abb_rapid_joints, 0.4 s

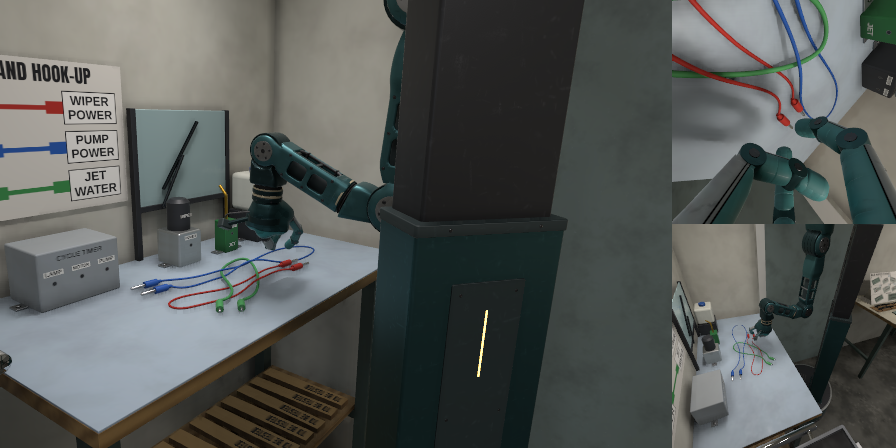R joints -51 -3 119 0 -111 84, 337 171 79, 57 -30 -76, 61 -46 64, 33, tips 0 30 106, 19 11 153, -19 11 153. Torso joints 726. Base. Camera -666 398 391, 91 -33 -24, -33 -94 5
MoveAbsJ [-50.9,-3.2,119.2,0.5,-111.3,84.1], vmax, fine, tool0;
g_MoveTo 32.8;
Set_thumb [0.0,30.0,106.5];
Set_index [19.1,11.0,153.0];
Set_middle [-19.1,11.0,153.0];
Set_torso [726.0];
Set_base [0.0,0.0,0.0];

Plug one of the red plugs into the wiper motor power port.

MoveAbsJ [-40.0,9.0,100.5,0.1,-108.9,94.9], vmax, fine, tool0;
g_MoveTo 32.3;
Set_thumb [0.0,29.9,106.6];
Set_index [18.9,11.2,153.0];
Set_middle [-18.9,11.2,153.0];
Set_base [-0.1,0.0,0.0];
